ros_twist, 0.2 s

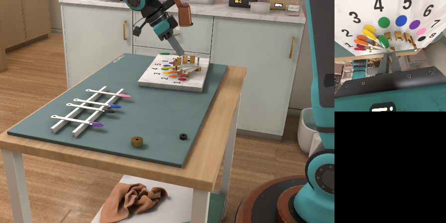R 571 -254 814, -57 -18 -80, 31 -95 0, 9. Camera 254 881 1138, 27 -87 -42, -95 -31 4

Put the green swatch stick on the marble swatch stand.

twist: {linear: {x: -0.002, y: -0.009, z: -0.024}, angular: {x: 0.00, y: 0.00, z: 0.00}}
gripper: {position: 0.007}
